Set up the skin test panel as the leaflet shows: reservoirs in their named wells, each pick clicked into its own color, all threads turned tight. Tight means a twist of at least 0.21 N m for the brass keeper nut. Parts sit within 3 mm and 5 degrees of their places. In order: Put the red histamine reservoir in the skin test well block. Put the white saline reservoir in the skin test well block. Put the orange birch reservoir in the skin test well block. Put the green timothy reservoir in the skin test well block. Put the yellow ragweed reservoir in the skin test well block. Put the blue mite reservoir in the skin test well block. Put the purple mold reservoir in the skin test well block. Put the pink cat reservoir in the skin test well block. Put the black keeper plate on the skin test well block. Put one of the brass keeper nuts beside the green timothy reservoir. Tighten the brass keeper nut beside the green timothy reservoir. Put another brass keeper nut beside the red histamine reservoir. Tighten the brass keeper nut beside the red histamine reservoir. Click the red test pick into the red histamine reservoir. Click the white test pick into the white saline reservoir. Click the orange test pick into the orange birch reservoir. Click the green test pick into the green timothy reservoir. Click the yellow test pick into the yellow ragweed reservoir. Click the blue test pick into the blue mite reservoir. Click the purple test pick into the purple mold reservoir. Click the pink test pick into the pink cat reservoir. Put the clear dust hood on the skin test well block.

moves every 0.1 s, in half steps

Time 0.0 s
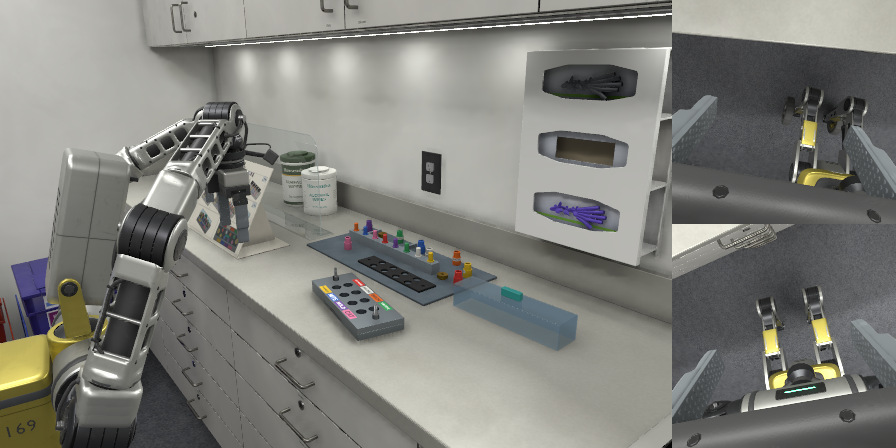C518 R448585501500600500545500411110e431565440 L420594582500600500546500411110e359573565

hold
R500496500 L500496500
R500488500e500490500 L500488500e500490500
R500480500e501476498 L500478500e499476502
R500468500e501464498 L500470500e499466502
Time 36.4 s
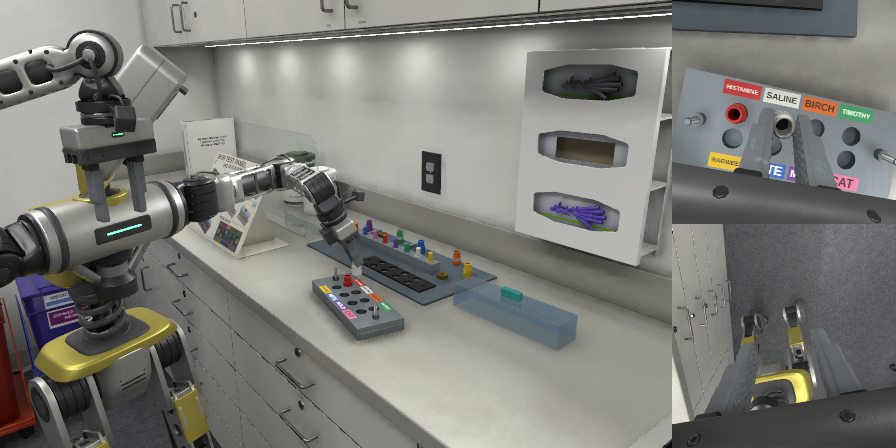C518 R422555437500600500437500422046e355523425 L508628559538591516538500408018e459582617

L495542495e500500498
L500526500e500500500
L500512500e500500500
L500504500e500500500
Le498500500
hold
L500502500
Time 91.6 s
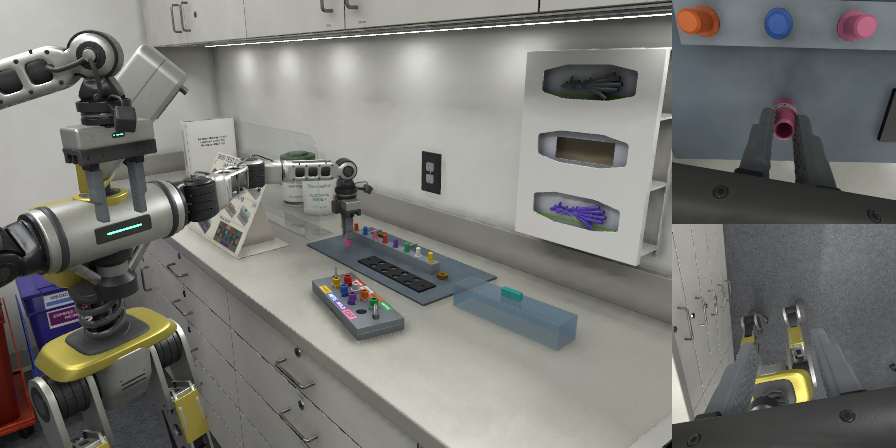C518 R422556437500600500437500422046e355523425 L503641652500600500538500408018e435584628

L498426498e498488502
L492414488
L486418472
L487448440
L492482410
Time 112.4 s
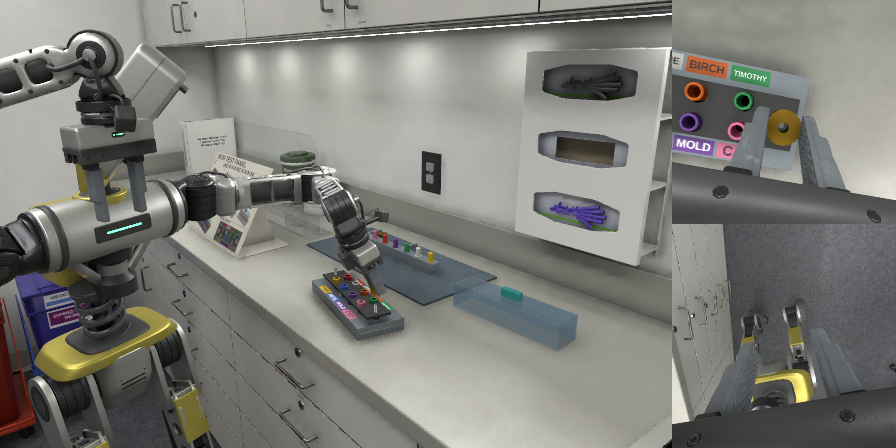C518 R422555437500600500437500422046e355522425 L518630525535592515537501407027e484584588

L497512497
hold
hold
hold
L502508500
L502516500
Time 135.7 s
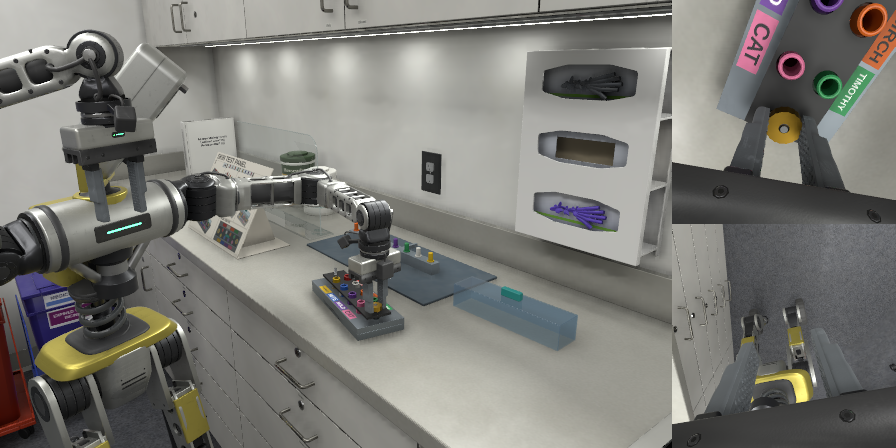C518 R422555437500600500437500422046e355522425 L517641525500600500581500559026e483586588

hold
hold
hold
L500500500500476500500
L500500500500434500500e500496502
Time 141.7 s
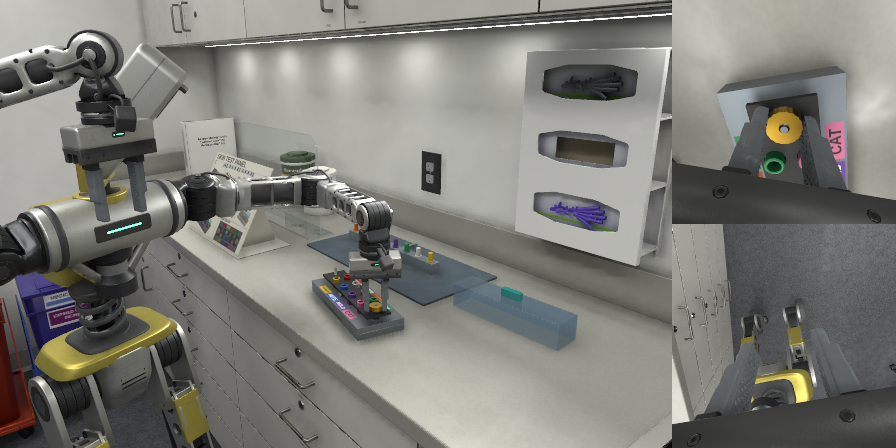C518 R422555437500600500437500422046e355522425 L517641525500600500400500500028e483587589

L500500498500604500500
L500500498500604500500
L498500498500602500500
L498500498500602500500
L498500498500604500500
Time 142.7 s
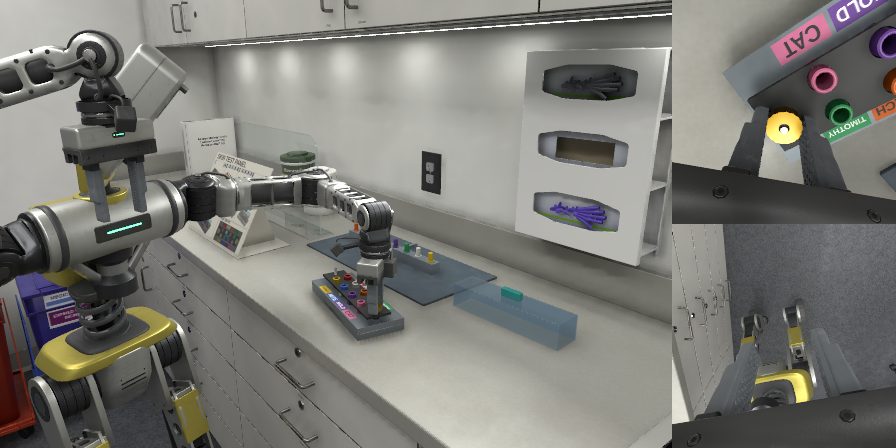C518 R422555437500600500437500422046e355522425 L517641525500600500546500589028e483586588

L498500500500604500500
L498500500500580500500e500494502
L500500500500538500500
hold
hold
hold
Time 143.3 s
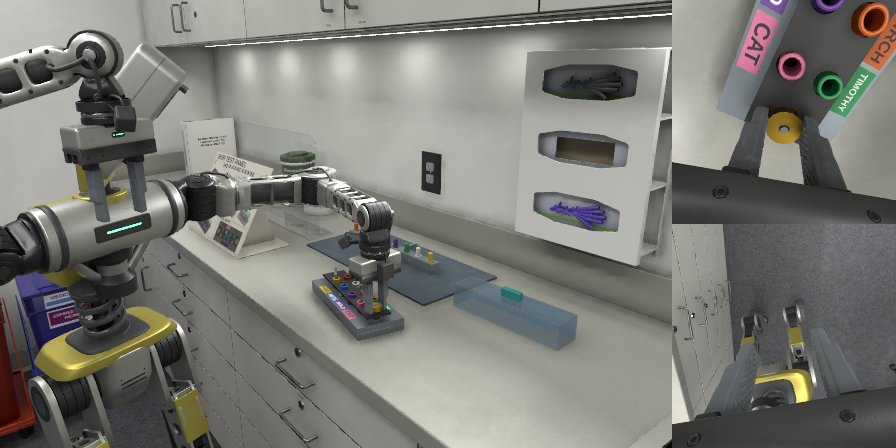C518 R422555437500600500437500422046e354522425 L517641525500600500581500559028e483586588

L500500500500500500510
L500500500500500500508
hold
hold
L500500500500474500500
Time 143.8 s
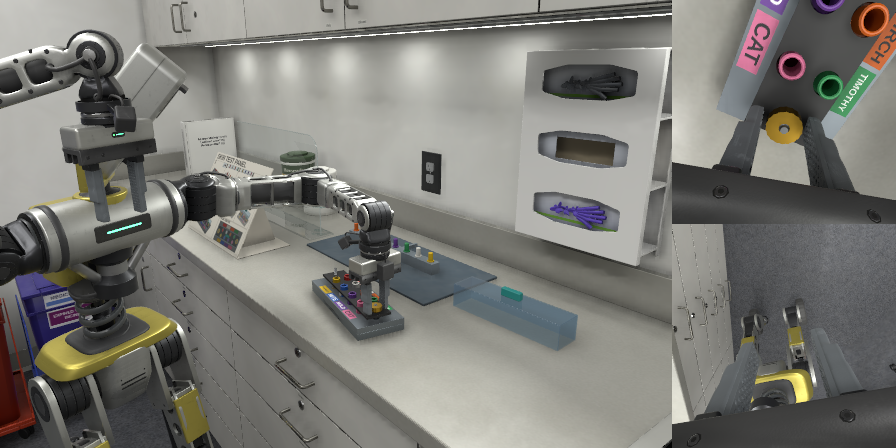C518 R422555437500600500437500422046e354522425 L517641525500600500579500561036e483586588

L500500500500430500500
L500500500500402500500
L500502500500392500500
L500502500500390500500
L500500500500390500500e500496502
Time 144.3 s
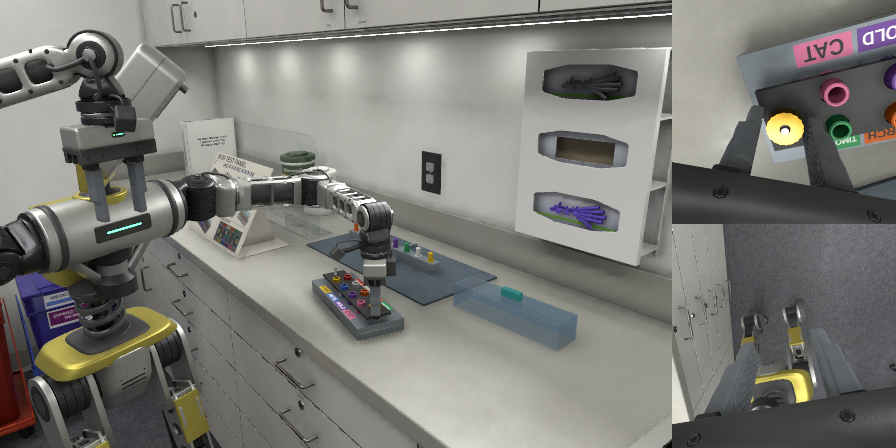C518 R422555437500600500437500422046e355522425 L517641525500600500498500600036e483587588

L500498500502390500500
L500498500500390500500
L500502500500390500500
L500502500500390500500
L500500500500392500500e500494502
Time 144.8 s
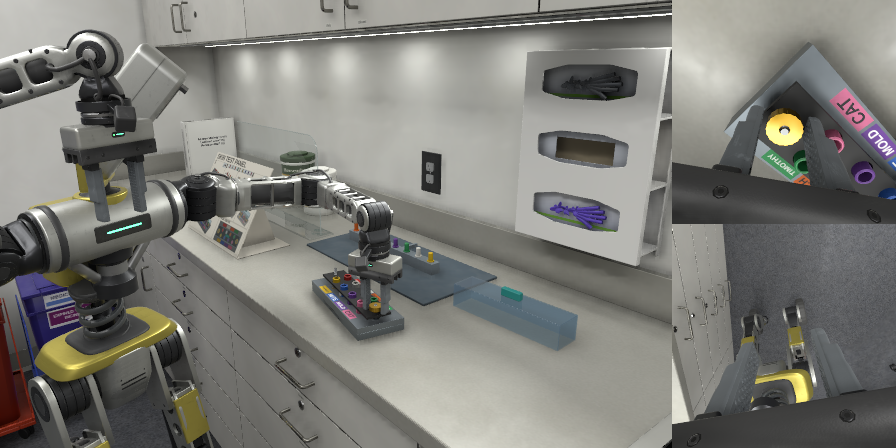C518 R422555437500600500437500422046e355522425 L517641525500600500418500557036e483587588

L500500500500392500500
L500498500500390500500
L498500500500390502500
L500500500500390500500
L500500500500390500500
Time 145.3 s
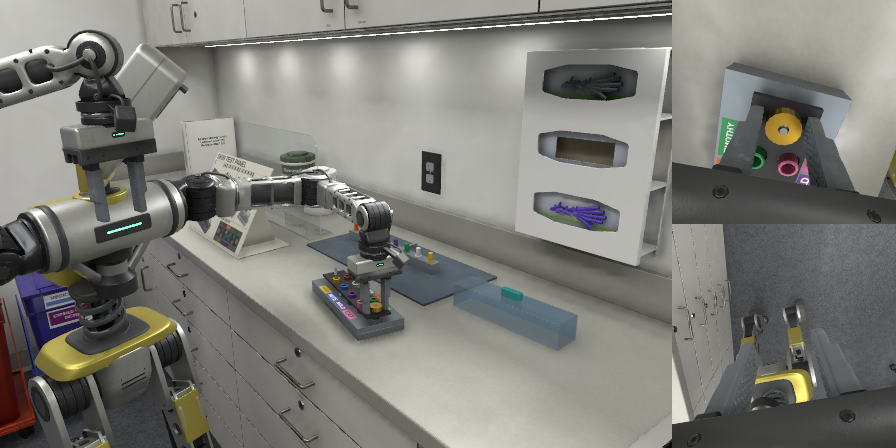C518 R422555437500600500437500422046e355522425 L517641525500600500409500459036e483587588

L500500500500390500500
L500500500500390500500e500496502
L500500500500390500500
L500500500500390500500
L500500500500390502500
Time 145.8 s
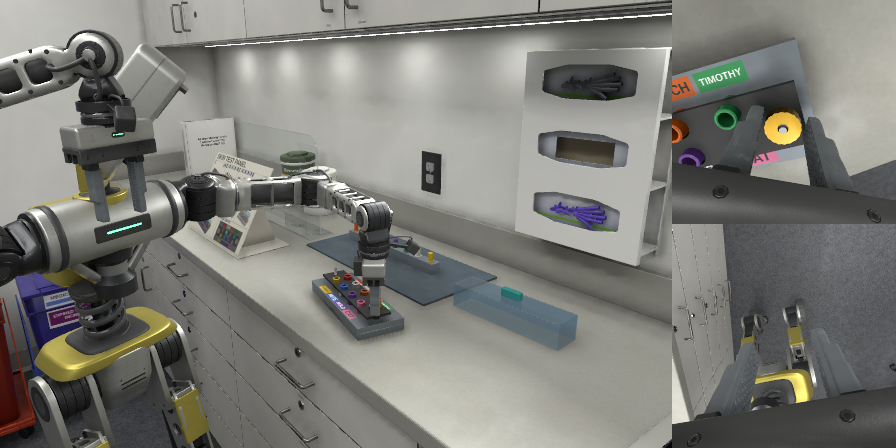C518 R422555437500600500437500422046e355522425 L517641525500600500500500400036e483587588

L500500500500390500500
L500500500500392500500
L500500500500392500500e500496502
L500500500500414500500
L500500500500458500500
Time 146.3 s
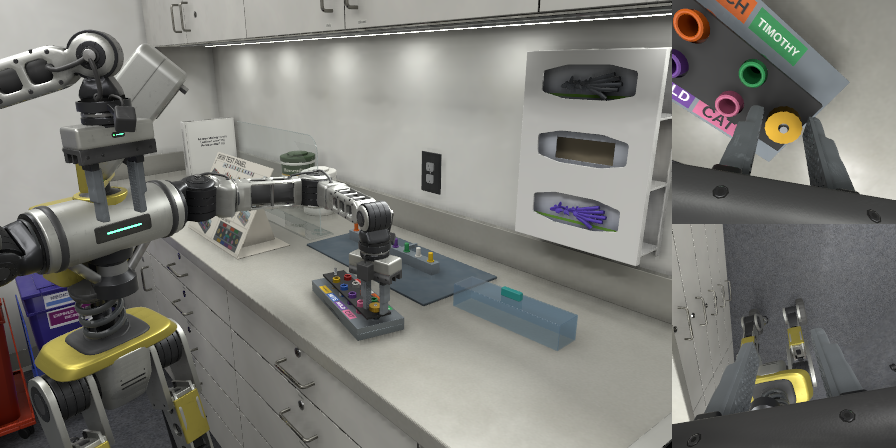C518 R422555437500600500437500422046e355523425 L517641525500600500578500437036e483587588

hold
hold
L500500500500500500464
hold
hold
hold
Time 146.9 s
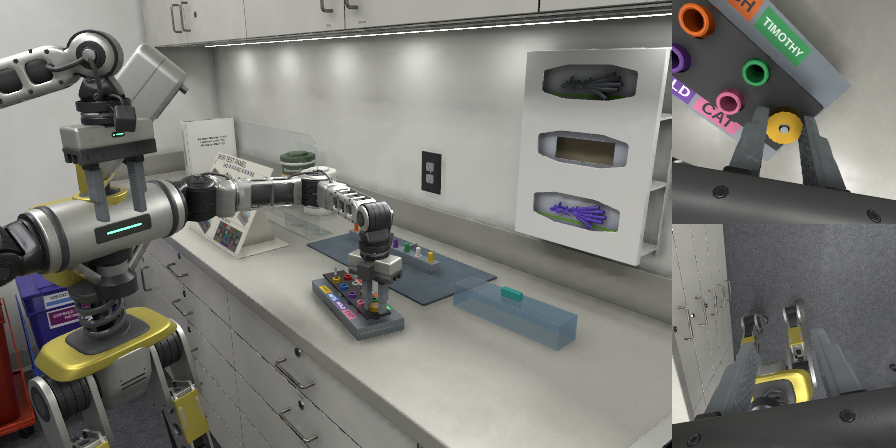C518 R422555437500600500437500422046e355522425 L517641525500600500579501438027e483587588

L500500500498524500500
L500500500498566500500
L500500500500592500500
L500500500500600500500
L502500500500602500500
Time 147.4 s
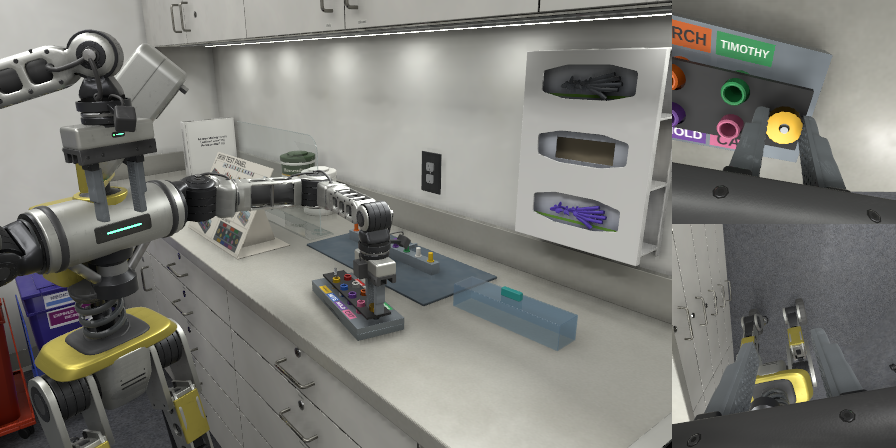C518 R422555437500600500437500422046e355522425 L517641525500600500529500404027e483587588

L502500500500602500500e500494502
L502500498498602500500
L500500498498602500500
L500500498500602500500
L500500498500604500500
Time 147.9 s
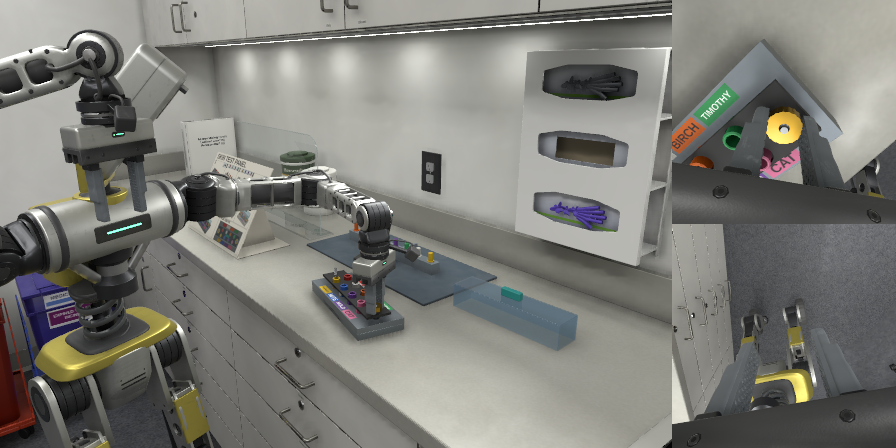C518 R422555437500600500437500422046e355522425 L517641525500600500438500421027e483587588

L500500498500604500500
L500500498500602500500e500494502
L500500498500602500500
L500500498500602500500
L500500498500604500500
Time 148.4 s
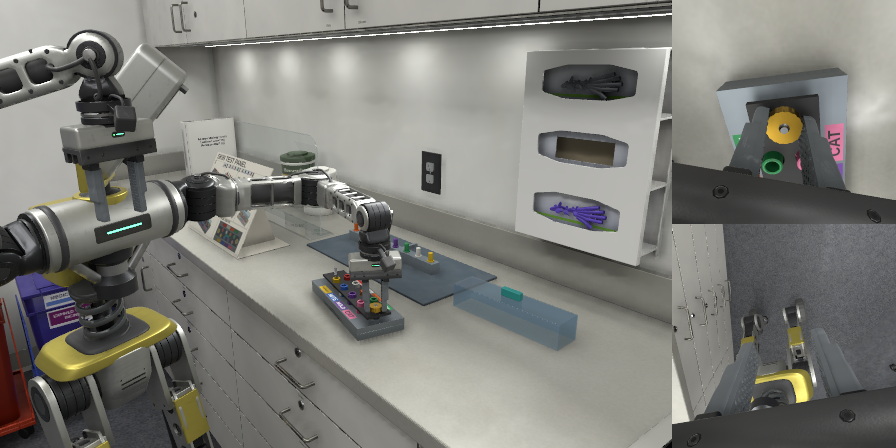C518 R422555437500600500437500422046e355522425 L517641525500600500400500505027e483586588

L500500498500604500500
L498500498500606500500
L500500500500606500500e500494502
L500502500500582500500
L502500500500540500500
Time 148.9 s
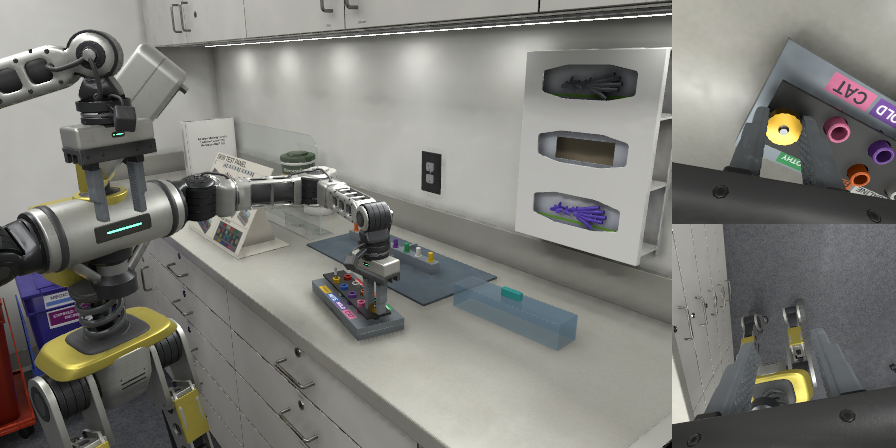C518 R422555437500600500437500422046e355522425 L517641525500600500442500581027e483586588

hold
hold
L500500500500536500500
L500500500500564500500
L500500500500550500500
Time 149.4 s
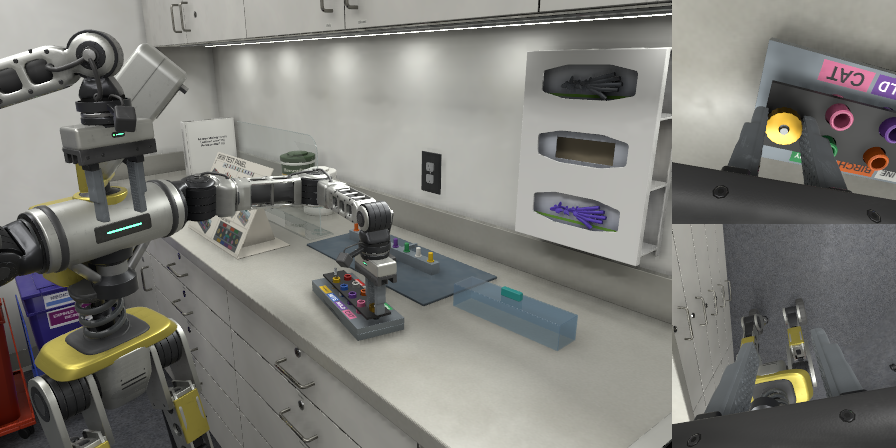C518 R422555437500600500437500422046e355522425 L517641525500600500465500594029e483586588

hold
hold
L500500498500504500500
hold
L500500500500502500512
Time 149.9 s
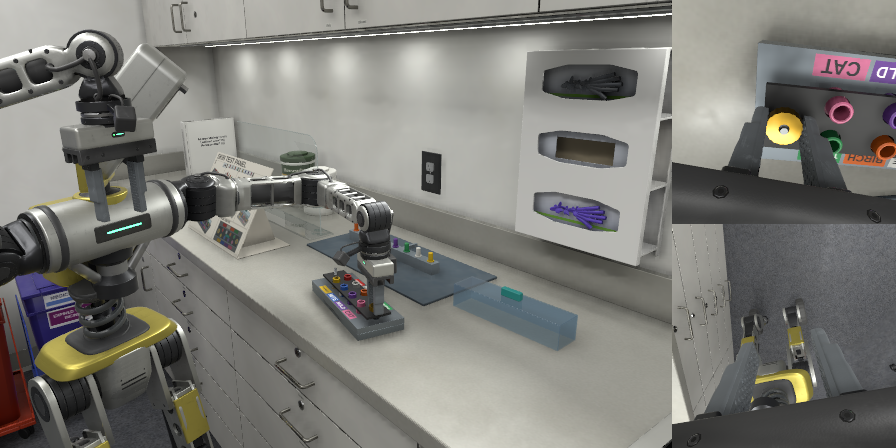C518 R422555437500600500437500422046e355522425 L517641525500600500473500596028e483586588

hold
hold
L500500500
hold
hold
L500488500
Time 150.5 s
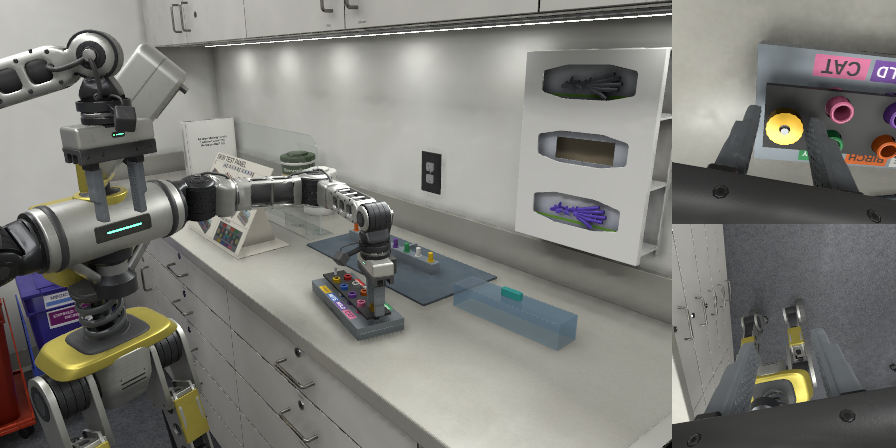C518 R422555437500600500437500422046e355522425 L517641525500600500474500596040e483586588

L500470500
L499444506500498500500
L501430515500492502500
L501446531497478503500
L502472548497466503506
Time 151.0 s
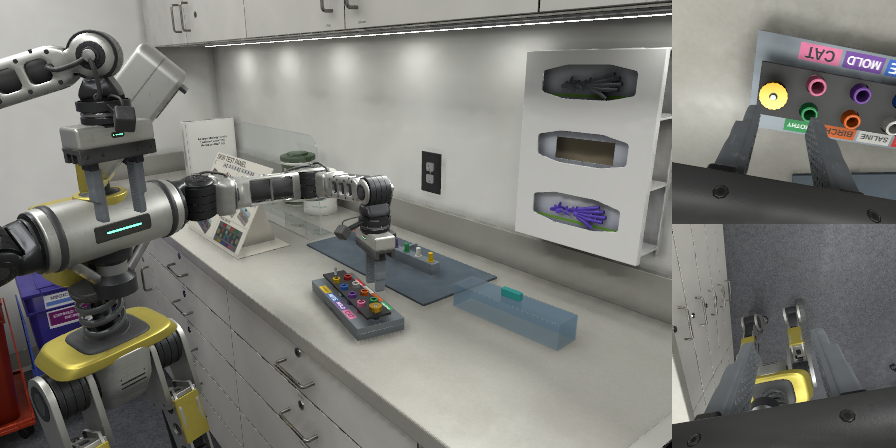C518 R422555437500600500437500422046e355522425 L517628529499600499463501593040e482583591

L504490554499462504500
L504498554499462506500
L504502556497462505500
L504500556497462503500
L504500554497464503500
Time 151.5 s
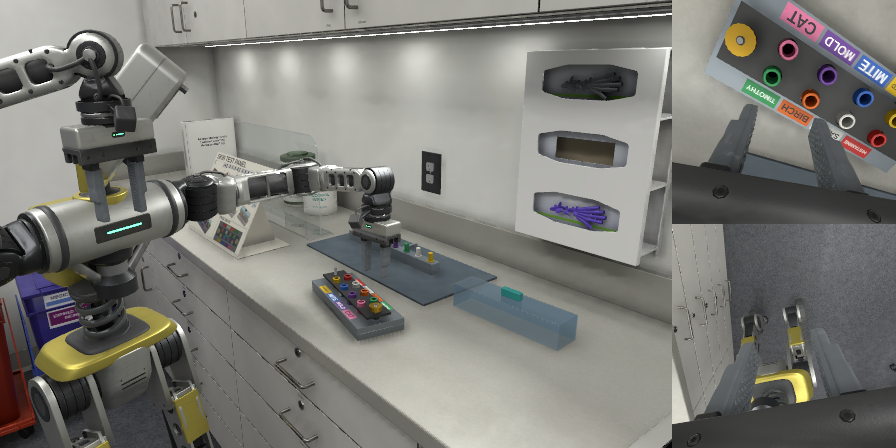C518 R422555437500600500437500422046e355522425 L518627545496600495432500573046e476582601

L504500554497464503500
L504500554497462503500
L504500554495462503500
L504500554495462503500
L504500554495462503500
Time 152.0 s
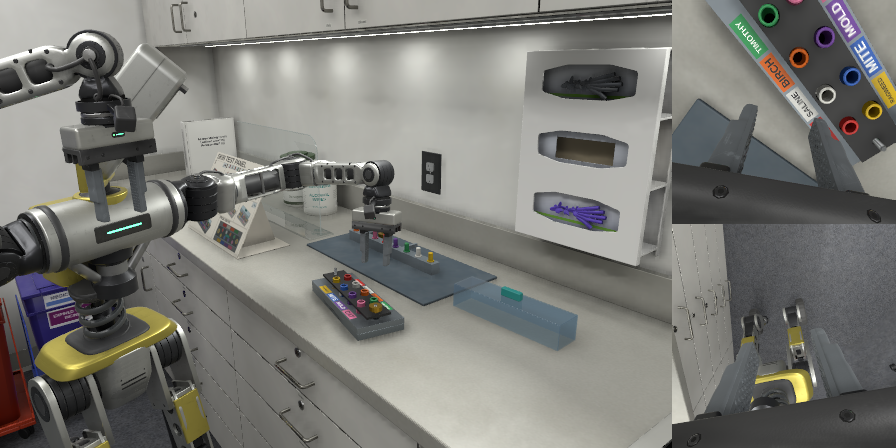C518 R422555437500600500437500422046e355522425 L519627560495599490411500545046e468581610

L506500555495462503500
L506500555496462501500
L504500554496462501500
L504500554496462501500
L506500553496464501500
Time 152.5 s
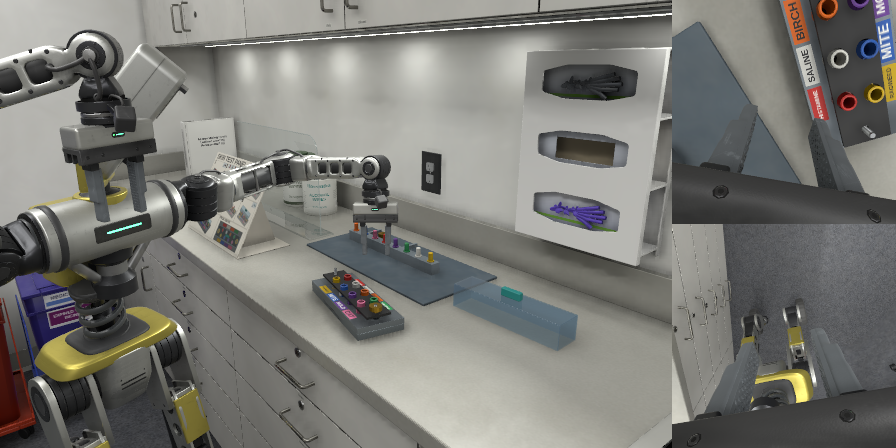C518 R422555437500600500437500422046e355522425 L521627573498599484401500513046e459579617

L506500555496464501500e475502519
L506500555496462499500e473504519
L506500555496462499500
L506500555496462499500
L508500555496462499500
